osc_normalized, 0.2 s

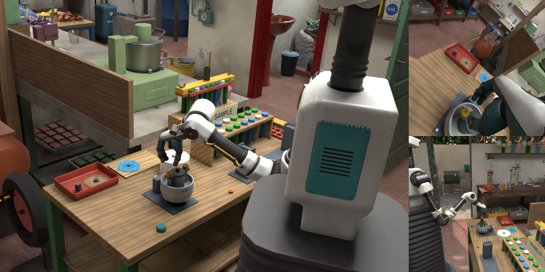R 461 -337 186, 1 -1 -100, 93 -37 1, 29, tips 14 25 124, 24 68 125, 6 68 125, -10 40 63, -21 39 57. Base. Camera 47 845 881, 22 -87 -43, -96 -28 6

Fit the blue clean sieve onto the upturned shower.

[-0.002, 0.003, 0.003, 0.000, 0.000, 0.000, 0.42, 0.000, 0.000, 0.000, 0.000, 0.000, 0.000, 0.000, 0.000, 0.000, 0.002, -0.003, 0.009, -0.002, -0.002, 0.008, 0.000, 0.000, 0.000]
